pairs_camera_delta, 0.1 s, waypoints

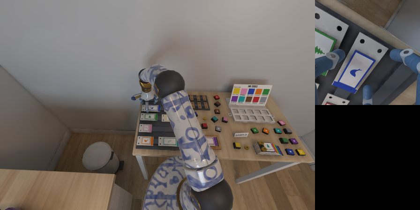R -63 0 909, 1 63 78, 4 -78 63, 82, tips 0 -49 146, 43 24 146, -42 25 147. Base. Camera 742, 0 -62 -78

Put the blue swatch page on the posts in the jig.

position x=+0 y=+7 z=+10 rotation rx=+0.1 ry=+0.1 rz=-0.1 grip=+1 thumb thumb_x=+0 thumb_y=+0 thumb_z=+0 index index_x=+0 index_y=+0 index_z=+0 middle middle_x=+0 middle_y=+0 middle_z=+0 | base forward=+0 left=+0 turn_left=+0.0
